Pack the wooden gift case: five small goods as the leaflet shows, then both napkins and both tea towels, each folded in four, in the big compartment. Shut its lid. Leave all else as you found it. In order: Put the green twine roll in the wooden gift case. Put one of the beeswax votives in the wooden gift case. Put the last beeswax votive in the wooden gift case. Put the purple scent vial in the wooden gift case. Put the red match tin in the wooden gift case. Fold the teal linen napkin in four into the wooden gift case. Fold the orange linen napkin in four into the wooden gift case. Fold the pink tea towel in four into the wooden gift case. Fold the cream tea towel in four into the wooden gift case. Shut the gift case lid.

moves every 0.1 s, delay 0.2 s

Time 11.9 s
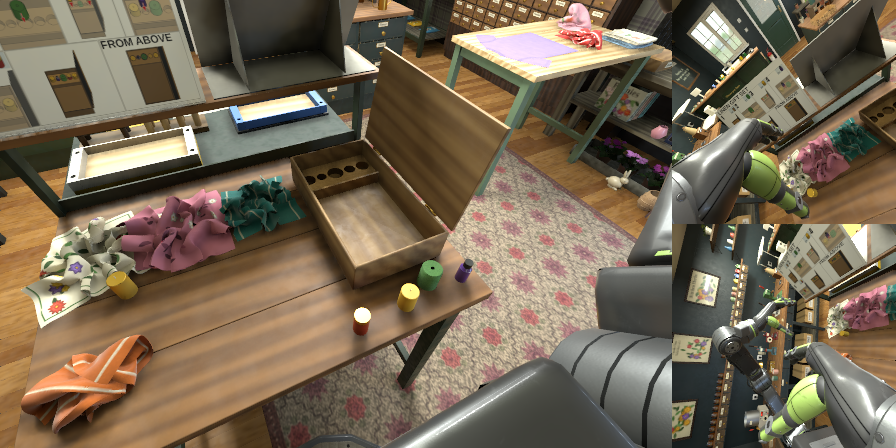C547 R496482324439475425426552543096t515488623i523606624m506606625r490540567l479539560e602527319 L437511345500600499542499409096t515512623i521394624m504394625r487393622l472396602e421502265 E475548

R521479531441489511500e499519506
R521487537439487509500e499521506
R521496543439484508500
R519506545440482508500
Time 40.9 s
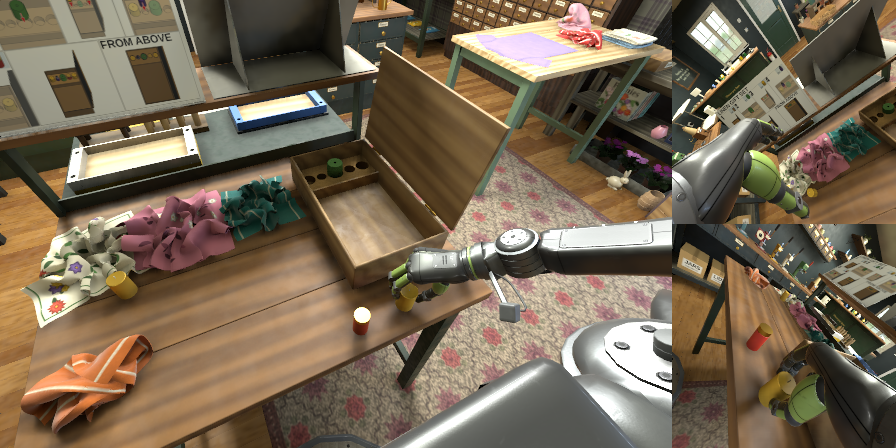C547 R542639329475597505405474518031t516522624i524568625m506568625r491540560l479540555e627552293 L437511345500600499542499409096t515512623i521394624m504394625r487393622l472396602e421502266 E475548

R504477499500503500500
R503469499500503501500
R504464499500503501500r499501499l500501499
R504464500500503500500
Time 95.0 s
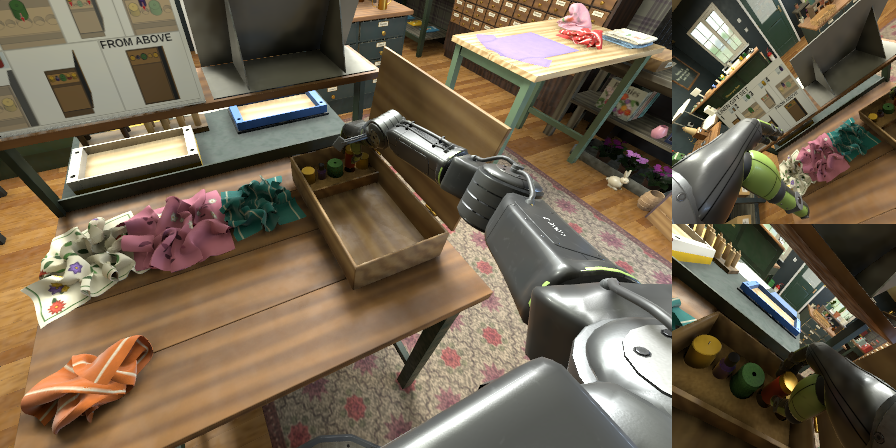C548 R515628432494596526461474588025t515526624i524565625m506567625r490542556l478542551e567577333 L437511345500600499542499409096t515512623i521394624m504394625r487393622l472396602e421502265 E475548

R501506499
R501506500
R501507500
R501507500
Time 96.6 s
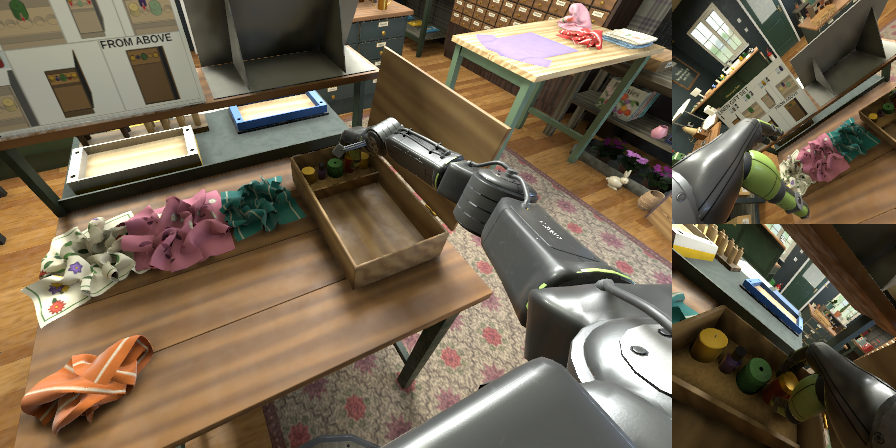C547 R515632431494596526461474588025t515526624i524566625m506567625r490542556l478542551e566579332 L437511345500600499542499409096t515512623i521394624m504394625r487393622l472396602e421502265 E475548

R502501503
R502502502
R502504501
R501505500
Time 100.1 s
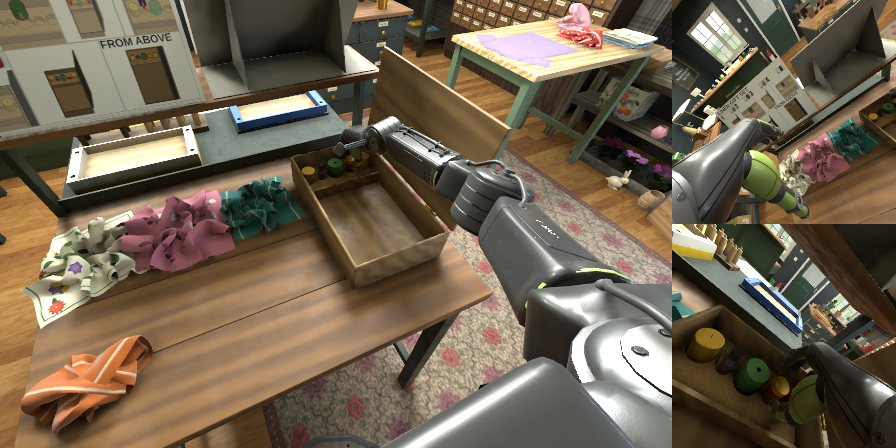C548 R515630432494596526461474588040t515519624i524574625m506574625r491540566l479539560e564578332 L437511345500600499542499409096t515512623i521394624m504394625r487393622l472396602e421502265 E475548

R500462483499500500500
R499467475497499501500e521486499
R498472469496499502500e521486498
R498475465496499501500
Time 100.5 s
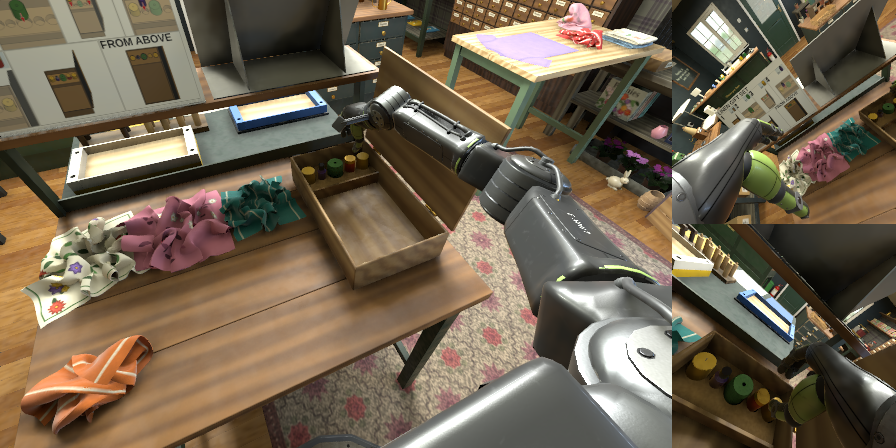C548 R515612427494597525461474588040t515519624i524575625m506574625r491540566l479539560e574573332 L437511345500600499542499409096t515512623i521394624m504394625r487393622l472396602e421502265 E475548

R497477464496498501500
R497478464496498501500
R496478464496497500500
R495477464495495499500
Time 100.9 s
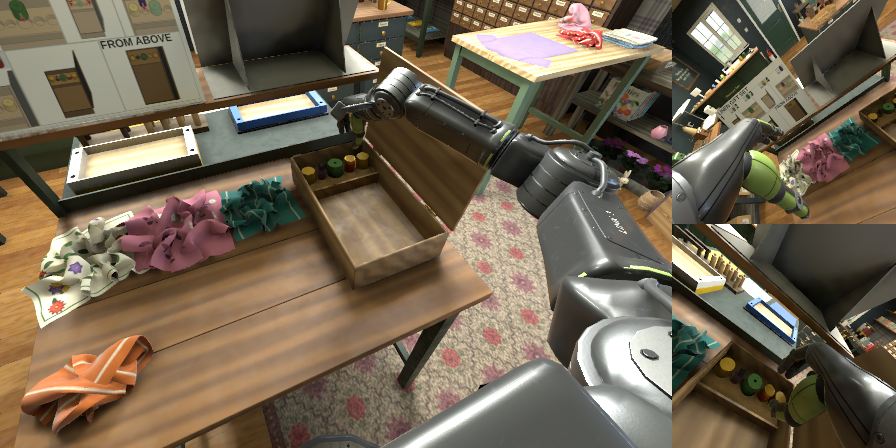C547 R513601412492598521460478589040t515519624i524575625m506574625r491540566l479539560e585569330 L437511345500600499542499409096t515512623i521394624m504394625r487393622l472396602e421502265 E475548

R495478464495494498500
R494477464495493498500
R494477463495493498500
R494477464496493498500
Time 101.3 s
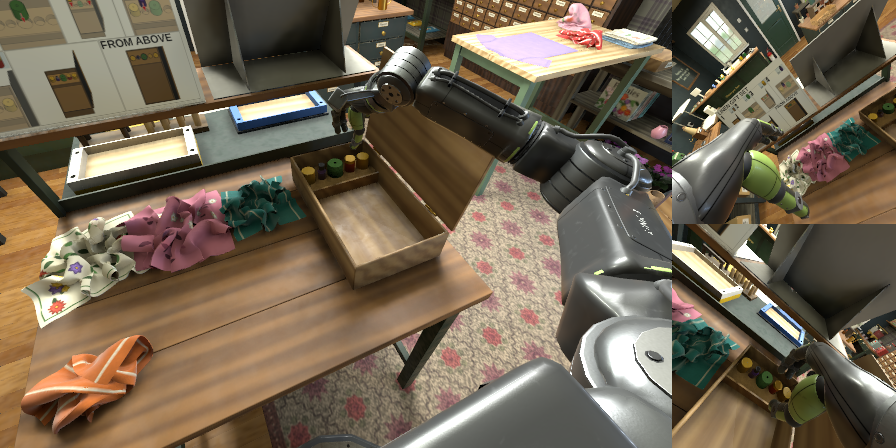C547 R511591397493599515453484587040t515519624i524575625m506574625r491540566l479539560e591565328 L437511345500600499542499409096t515512623i521394624m504394625r487393622l472396602e421502265 E475548

R495480468496494498500
R496484474496496499500
R498490483497497499500
hold
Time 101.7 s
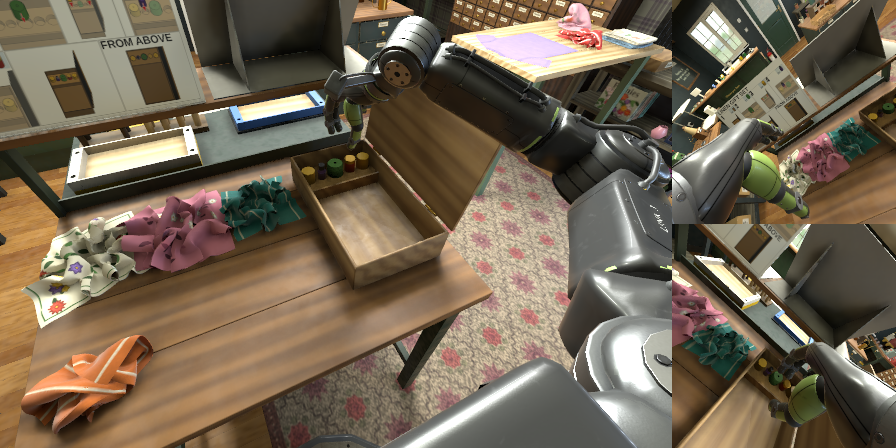C547 R508581383495599509446489583040t515519624i524575625m506574625r491540566l479539560e593561328 L437511345500600499542499409096t515512623i521394624m504394625r487393622l472396602e421502266 E475548

R501500498
hold
hold
R501503500 L502502499
R501509500e493504504 L502508499e493509497
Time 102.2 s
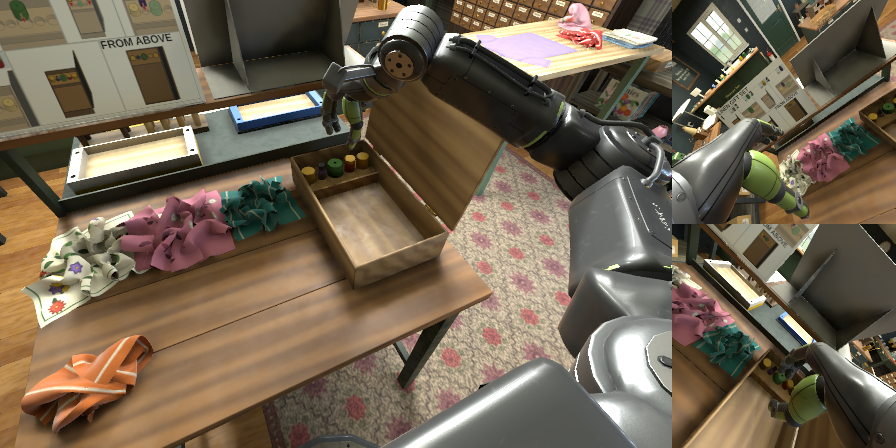C547 R508579379496600507444492582040t515519624i524575625m506574625r491540566l479539560e593560328 L437511345500600499542499409096t515512623i521394624m504394625r487393622l472396602e421502266 E475548

R501517499e493512504 L501516499e494518497
R502524499e493520504 L502523499e493525497
R502527500e493523504 L502526499e491526497
R502527500e493523504 L502526500e491525497
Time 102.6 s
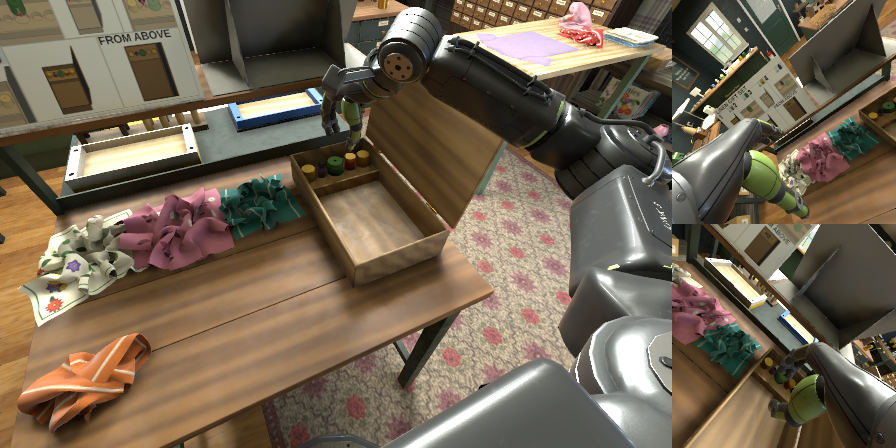C547 R507580379496600507444492582040t515519624i524575625m506574625r491540566l479539560e593559328 L437512345500600499542499409096t515512623i521394624m504394625r487393622l472396602e421503265 E475548

R502525500e493522504 L502525500e492524497
R502522500e492521504 L502522500e493523497
R502519500e492519504 L502519500e495521497
R501514499e491516505 L502513500e499518497
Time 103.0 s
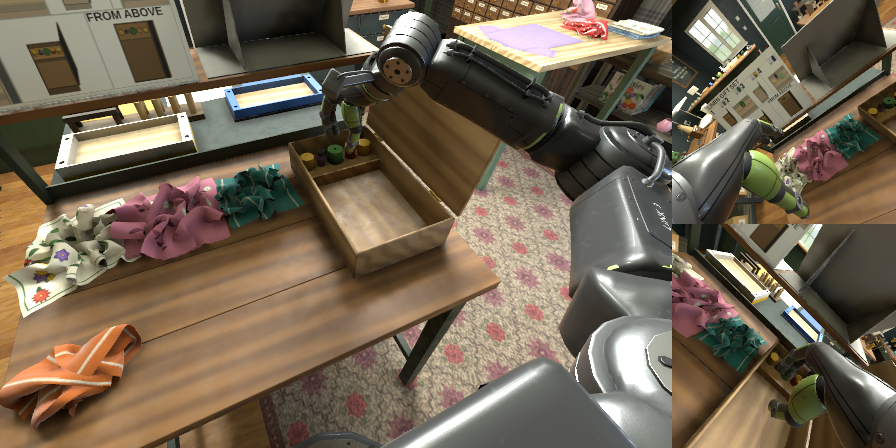C547 R507581379496600507444492582040t515519624i524575625m506574625r491540566l479539560e593560328 L437513345500600499542499409096t515512623i521394624m504394625r487393622l472396602e420503265 E475548

hold
hold
hold
hold
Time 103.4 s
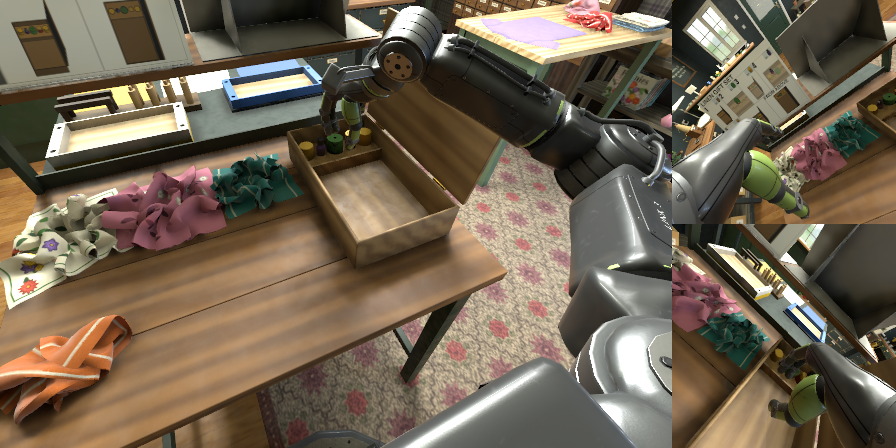C547 R507579379496600507444492582040t515519624i524575625m506574625r491540566l479539560e592559328 L437511345500600499542499409096t515512623i521394624m504394625r487393622l472396602e421502266 E475548

hold
R502501500 E504500
E524503
E553508
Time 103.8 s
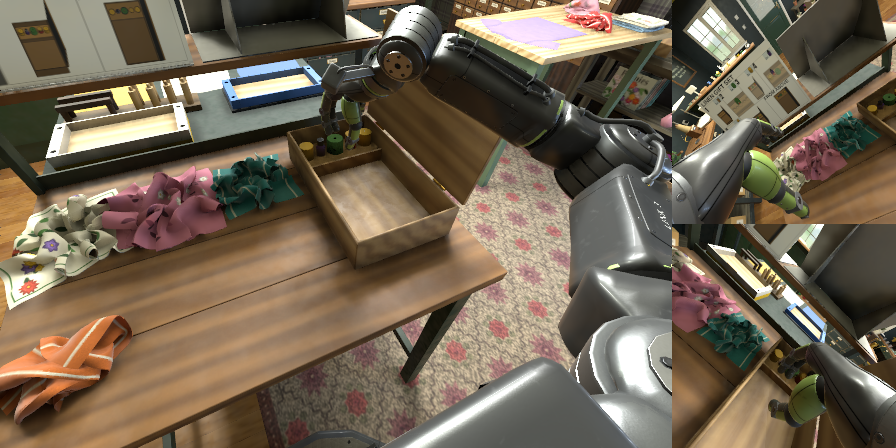C547 R507579379496600507444492582040t515519624i524575625m506574625r491540566l479539560e593559328 L437511345500600499542499409096t515512623i521394624m504394625r487393622l472396602e421502266 E475548

E580513
E589515
E575512
hold
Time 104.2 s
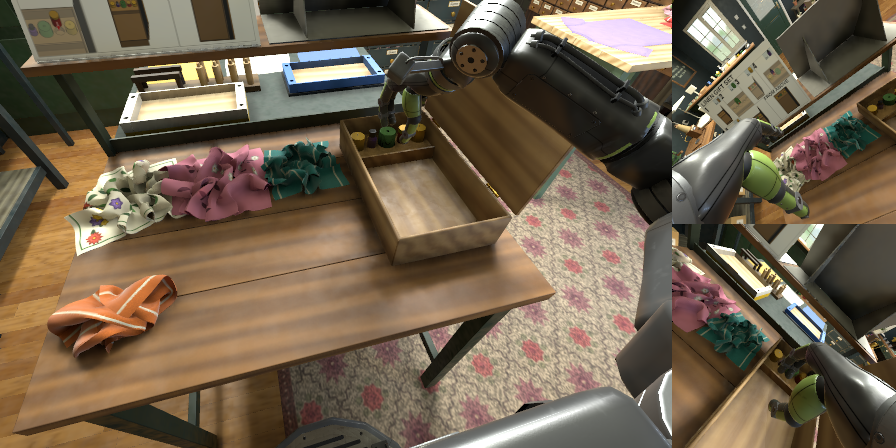C550 R540578376497600508464492593040t515519624i524575625m506574625r491540566l479539560e612558307 L464510358500600499521499402096t515512623i521394624m504394625r487393622l472396602e431502284 E488550

hold
hold
hold
hold
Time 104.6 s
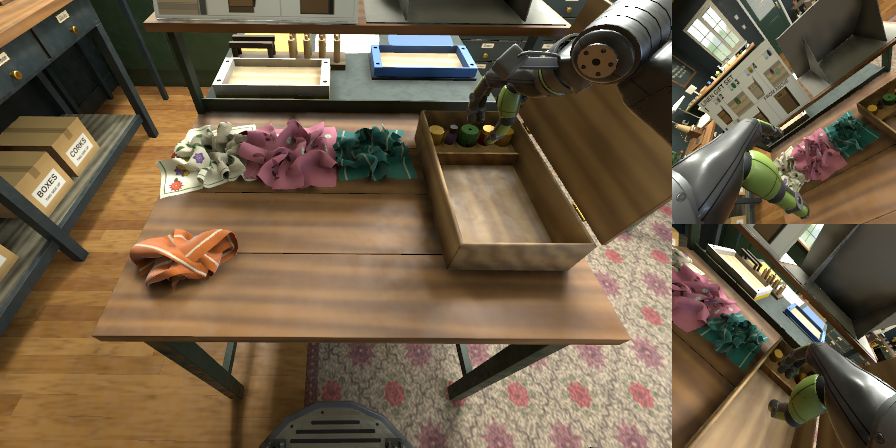C552 R569578366499600508483492598040t515519624i524575625m506574625r491540566l479539560e625558283 L490510364500600499501499400096t515512623i521394624m504394625r487393622l472396602e443501298 E500552

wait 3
Li501500500r500505501
Lm501500500r500528499l501515506
Li502500500m502500500r501560477l505546502
Lr502558452l507562477
Lr505531448l506545454
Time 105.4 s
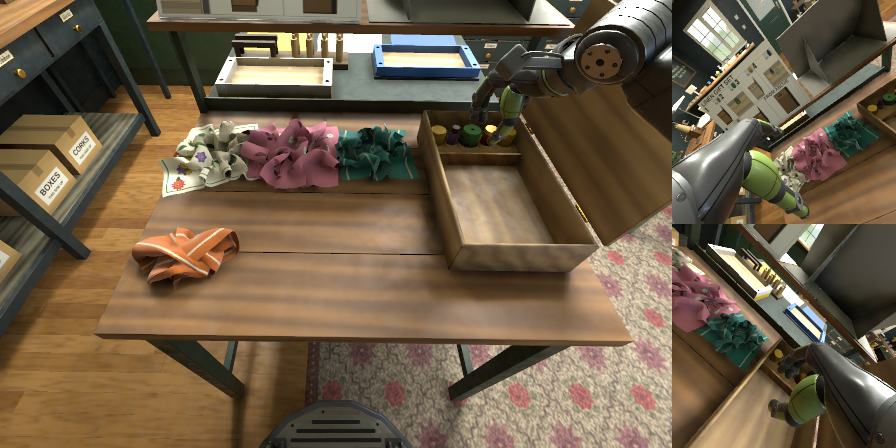C552 R569578365499600508484492598040t515519624i524575625m506574625r491540566l479539560e625558283 L491510364500600499500499400096t515512623i522395624m504394625r487404623l472399604e443501298 E500552

Lr502506469l504516459
Lr500500490l501501481
Lr500500498l501500497
L502503500t500491501i500512501m500509500r500500499l500500497
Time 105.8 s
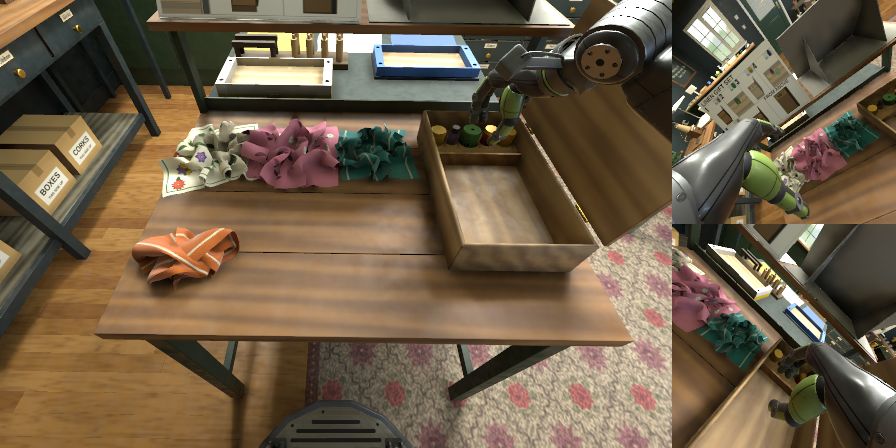C552 R570578365499600508484492598040t515519624i524575625m506574625r491540566l479539560e625558283 L491510364500600499500499400096t515512623i523394624m506394625r490460569l478462566e443501298 E500552

L504511502t500488501i500515501m500512500
L507521505t500486501i501513500m500512500
L510532508t500488500i501511500m500512500
L512538510t500487500i500512500m500512500
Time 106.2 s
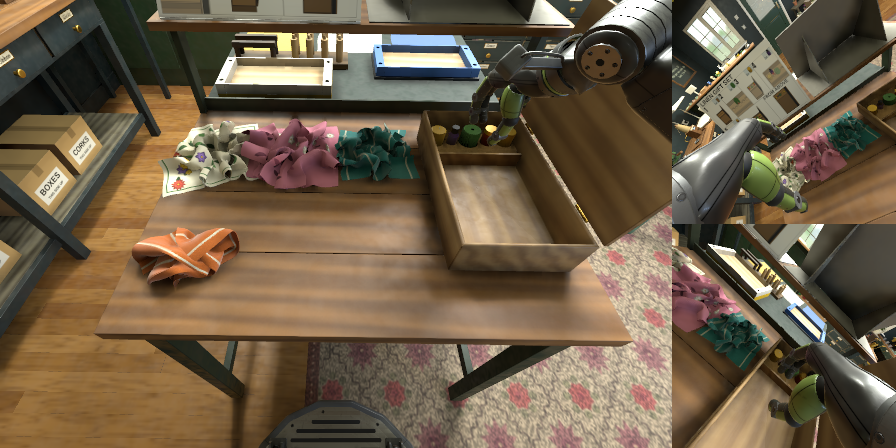C552 R570578365499600508484492598040t515519624i524575625m506574625r491540566l479539560e625558283 L491512364500600499500499400085t515504624i523406626m506402625r490460566l478461560e443502299 E500552

L513540511t500488500i500512500m500512500
L512540511t500489500i500512500m500512500
L512540511501501500500t500490500i500511500m500512500e491518508
L512540511t500491500i500505500m500511500
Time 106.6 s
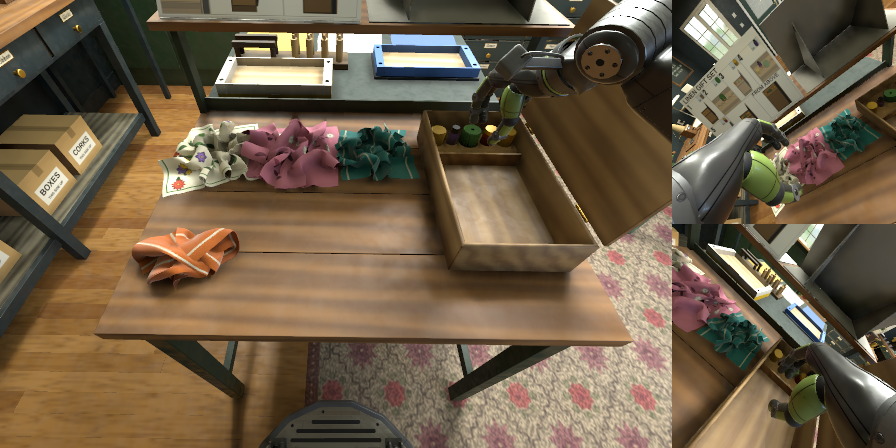C552 R570578365499600508484492598040t515519624i524575625m506574625r491540566l479539560e625558283 L496526369500600499500499400055t515489624i524421625m506417625r490460566l478461560e442509304 E500552

L512540510t500492500i500504500m501505500
L512540511t500497500m501503500
L513540511
L513540511t500494499i499504499m500505499r500500499l501500499
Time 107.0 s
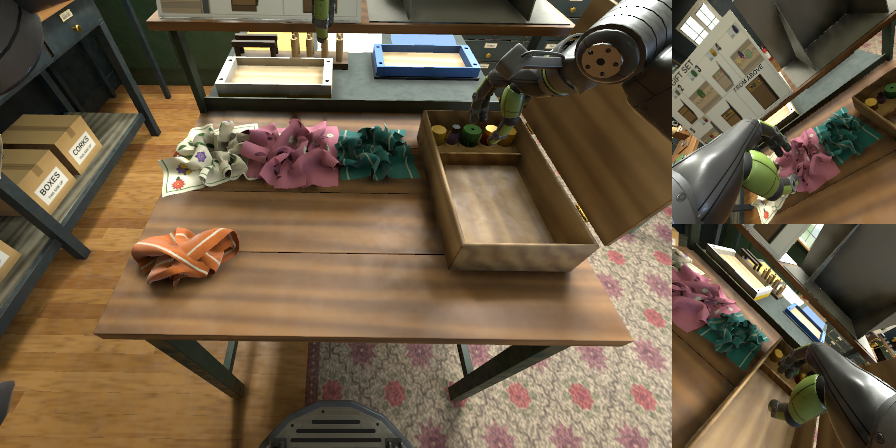C552 R569578365499600508484492598040t515519624i524575625m506574625r491540566l479539560e625558283 L500544374500600500499500400032t515477625i524430625m506430625r490460566l478461560e442517308 E500552

L512540511t500499500i499500500m500501500r499500500l501500500e501519507
L511540511i500499500e501518506
L512540511e502519505
L512540511
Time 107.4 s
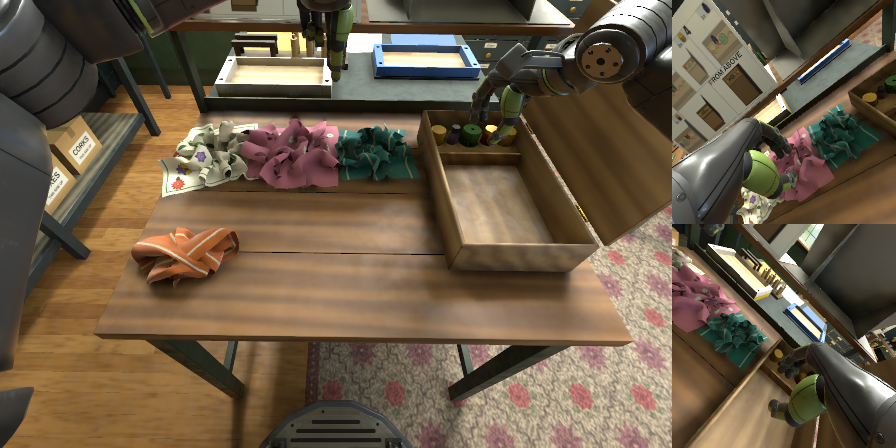C552 R569578365499600508484492598040t515519624i524575625m506574625r491540566l479539560e625558283 L505561379500600500499500400024t515473624i523434625m507433625r490460566l479461559e445526311 E500552

L511540511
L510540511501501500500r501500500
L510540512
L510540512
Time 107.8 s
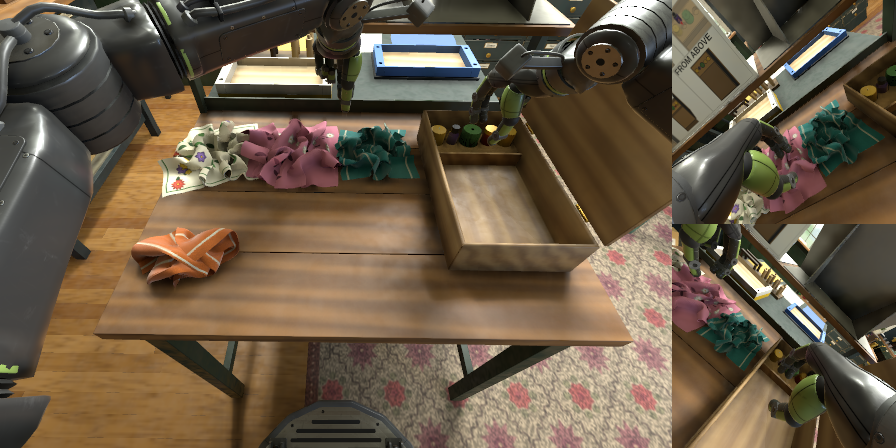C552 R569578365499600508484492598040t515519624i524575625m506574625r491540566l479539560e625558283 L509578384500600500499500400028t515475624i524432625m507432625r490460566l479461560e449534314 E500552

L510540511
L508541510e511521502
L506542508e508519501
L504539505
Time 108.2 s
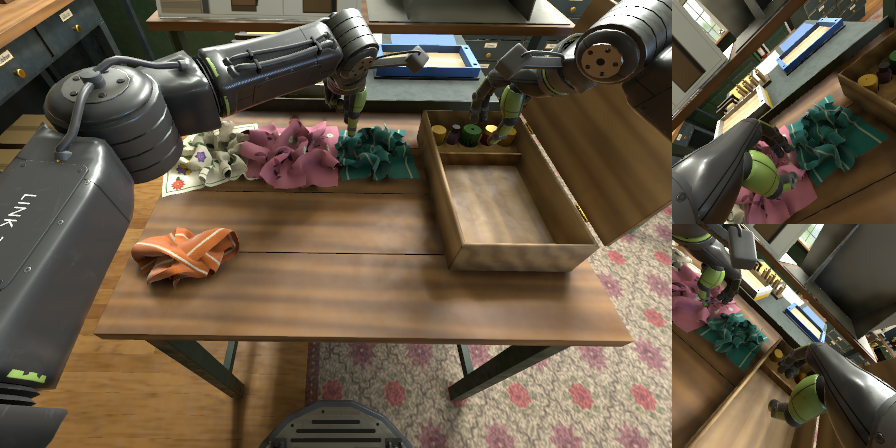C552 R569578365499600508484492598040t515519624i524575625m506574625r491540566l479539560e625558283 L513595389500600500498500400028t515475624i524432625m507432625r491460566l479461560e456545315 E500552

L502531503
L501520501
L501510500
hold
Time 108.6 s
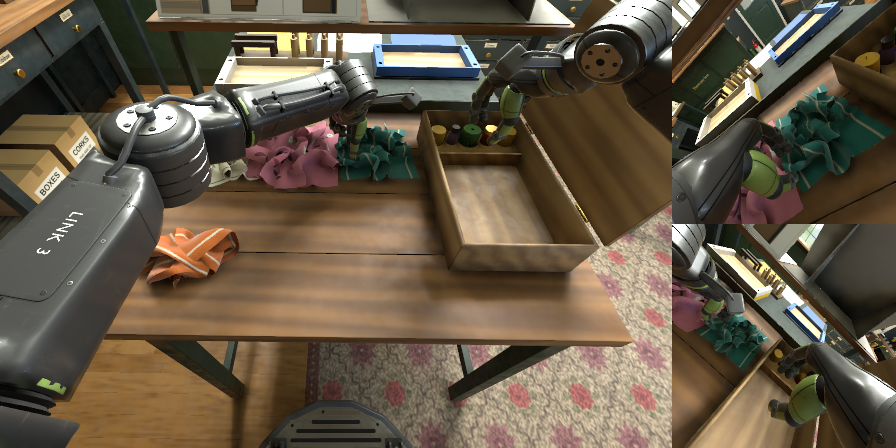C552 R569578365499600508484492598040t515519624i524575625m506574625r491540566l479539560e625558283 L515611392500600500498500400028t515475624i524432625m507432625r491460566l479461560e461553315 E500552

L501501499
hold
L501501499501500500500t500505500i500495500m500495500
L501501499504500500500
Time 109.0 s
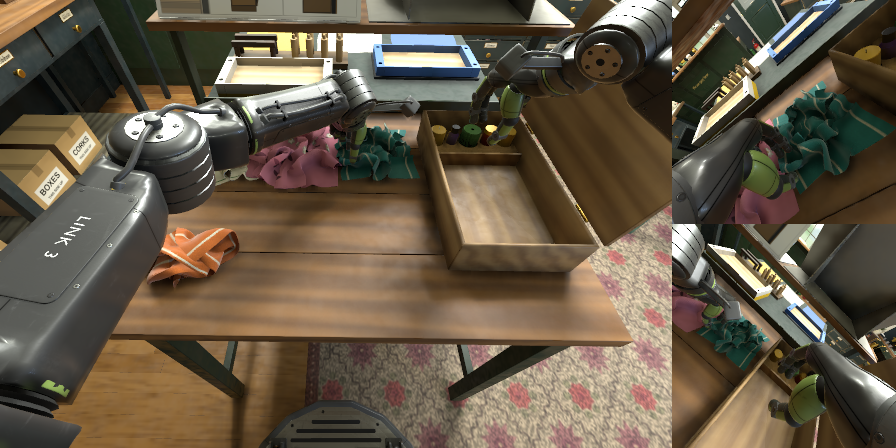C552 R569578365499600508484492598040t515519624i524575625m506574625r491540566l479539560e625558283 L515614392500600500499500400028t515475624i524432625m507432625r491460566l479461560e461554315 E500552

L500503499507500500500
L500505498511500500500
L501506498514500500500
L501507498515500500500
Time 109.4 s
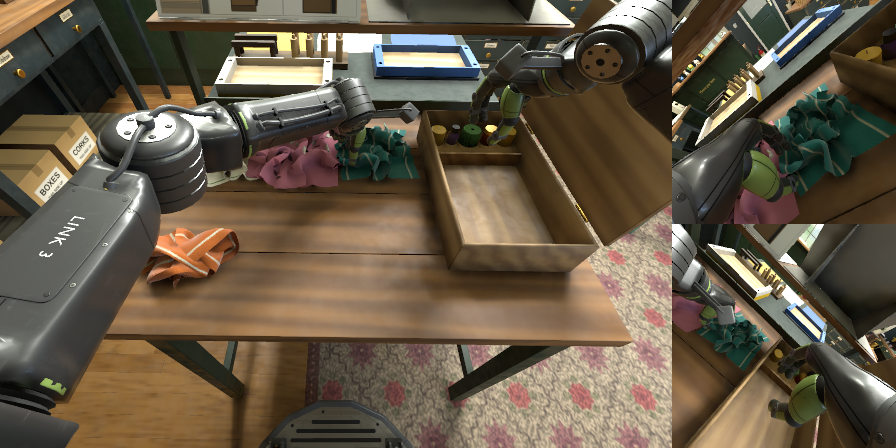C552 R569578365499600508484492598040t515519624i524575625m506574625r491540566l479539560e625558283 L515614392500600508499508400037t515479624i524427625m507427625r491460566l479461560e459555315 E500552

L501507498514500500500
L501507497514500500500
L501506498513500500500
L501506498511500500500
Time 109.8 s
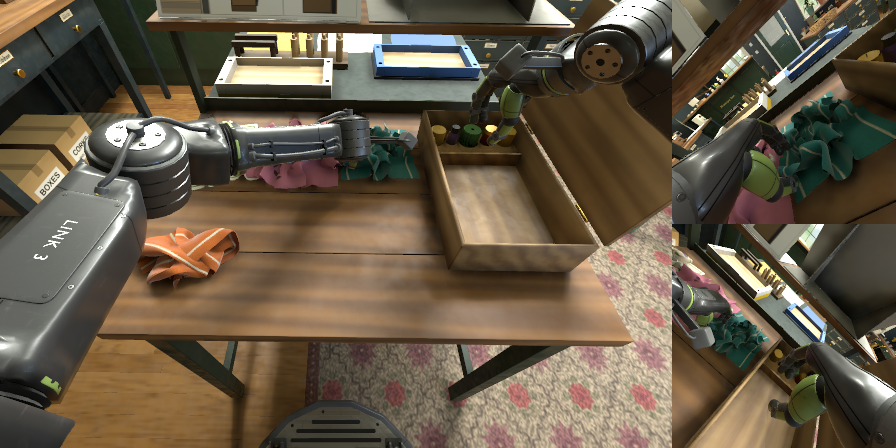C552 R569578365499600508484492598040t515519624i524575625m506574625r491540566l479539560e625558283 L515617392501596529499529404038t515480624i524427625m507427625r491460566l479461560e454557315 E500552

L501504499508500500500
L501502499
hold
hold
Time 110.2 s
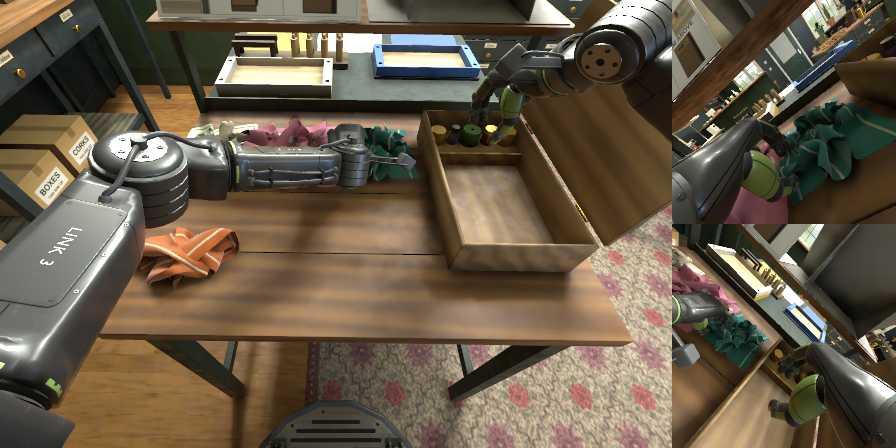C552 R569578365499600508484492598040t515519624i524575625m506574625r491540566l479539560e625558283 L515618393501591542499542409038t515480624i524427625m507427625r491460566l479461560e452561315 E500552

hold
hold
L502500499
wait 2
L501501499
hold
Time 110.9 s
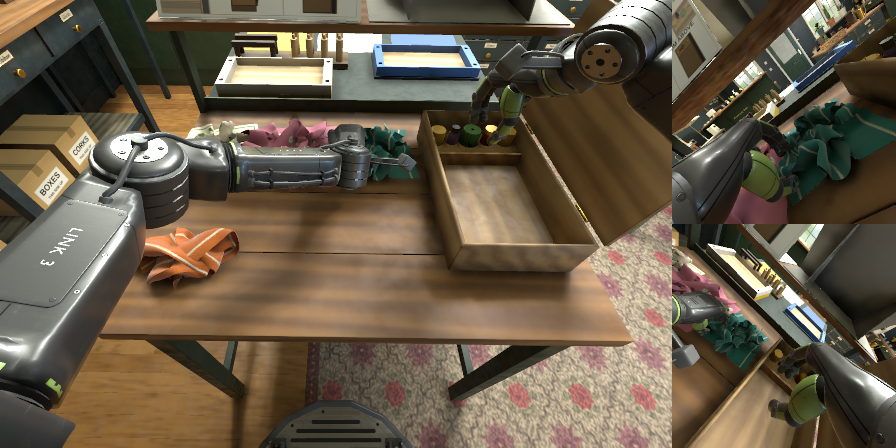C552 R569578365499600508484492598040t515519624i524575625m506574625r491540566l479539560e625558283 L515618392501591542499542409038t515480624i524427625m507427625r491460566l479461560e452561315 E500552

hold
L501501499
L501502499
L501503500
L501504500
L501505499
L501505499
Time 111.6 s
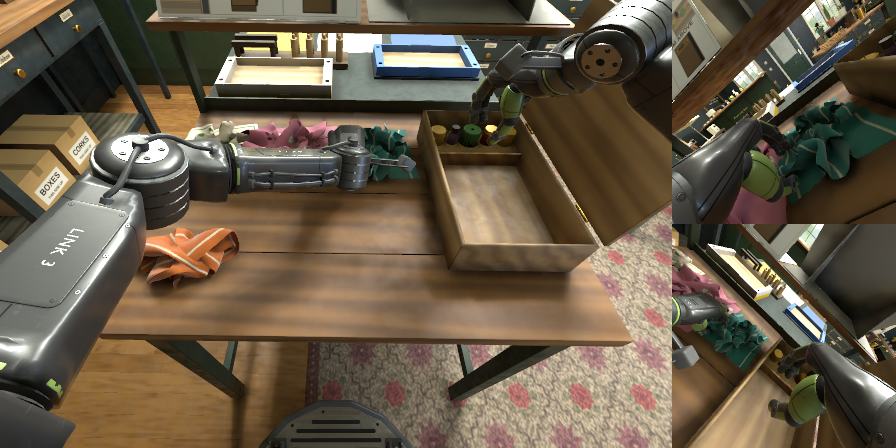C552 R569578365499600508484492598040t515519624i524575625m506574625r491540566l479539560e625558283 L515619392501591542499542409038t515480624i524427625m507427625r491460566l479461560e452561314 E500552

L501505499
L501505499
L501505499
L501505500
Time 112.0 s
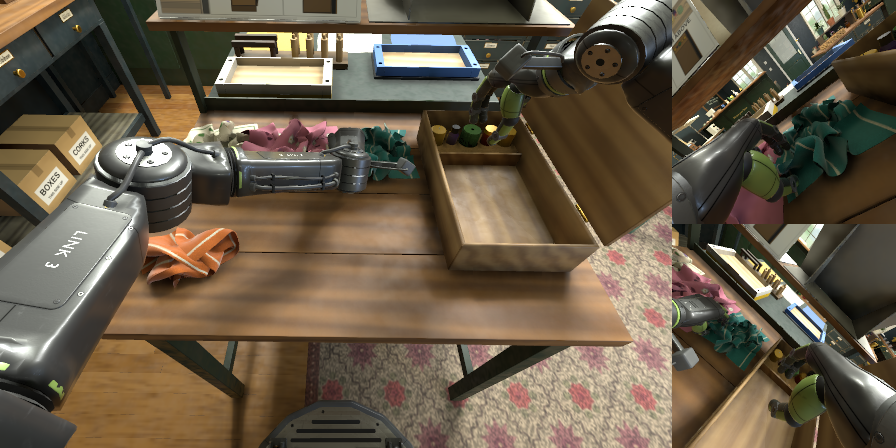C552 R569578365499600508484492598040t515519624i524575625m506574625r491540566l479539560e625558283 L515621392501591542499542409038t515480624i524427625m507427625r491460566l479461560e452563314 E500552

L500504500500499501500
L500504500
L501505499
L501500499
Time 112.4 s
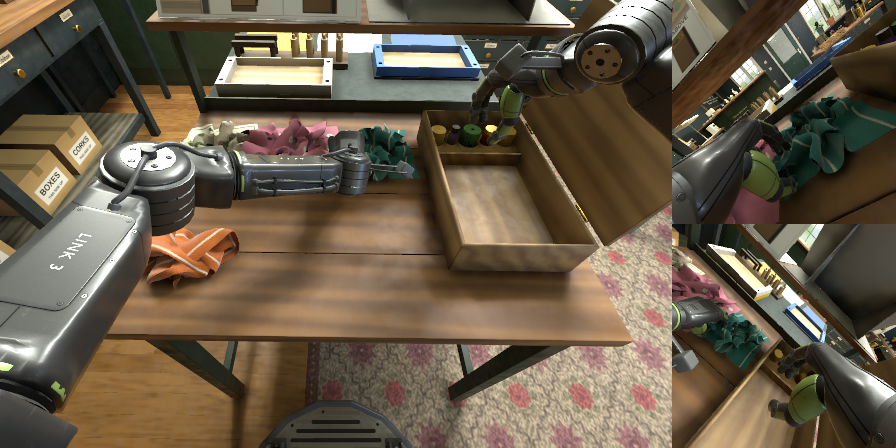C552 R569578365499600508484492598040t515519624i524575625m506574625r491540566l479539560e625558283 L515623392500591542499542409037t515479624i524427625m507427625r491460566l479461560e453564314 E500552

hold
Lt500502500
hold
hold
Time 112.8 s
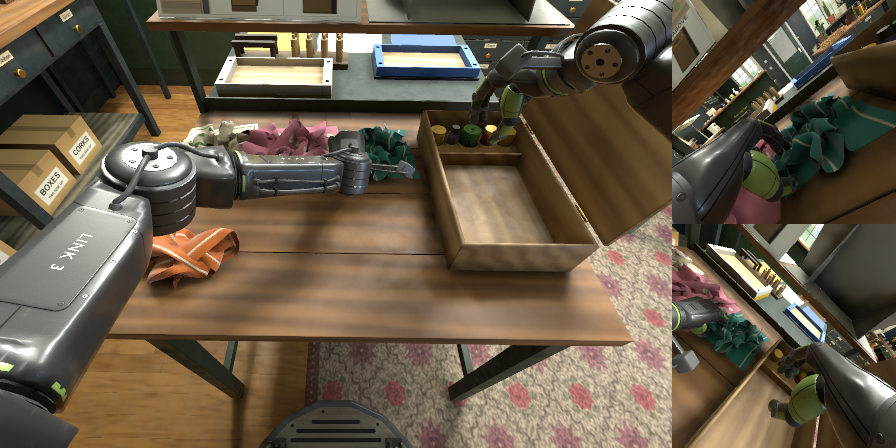C552 R569578365499600508484492598040t515519624i524575625m506574625r491540566l479539560e625558283 L515623392500591542499542409037t515479624i524427625m507427625r491460566l479461560e453564314 E500552

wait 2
L501501498
L501502495
L500502493
L500502491
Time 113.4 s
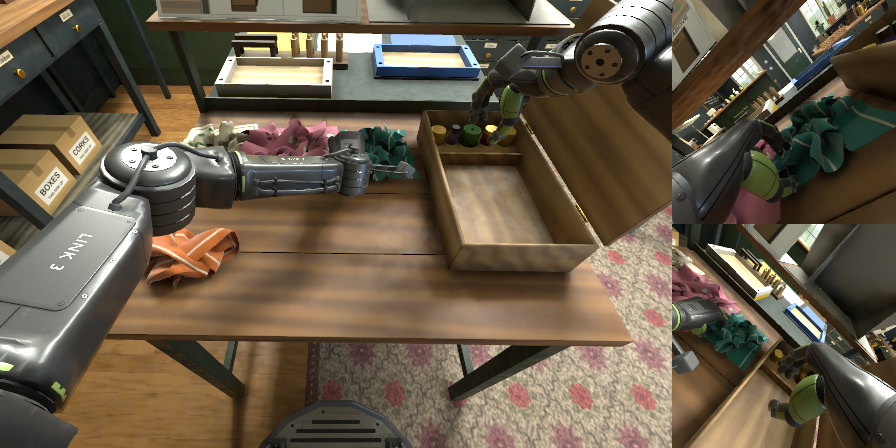C552 R569578365499600508484492598040t515519624i524575625m506574625r491540566l479539560e625558283 L515623392500591542499542409038t515480624i524427625m507427625r491460566l479461560e453564314 E500552

L501502490
L501502490
L500502490
L500502490t500503501
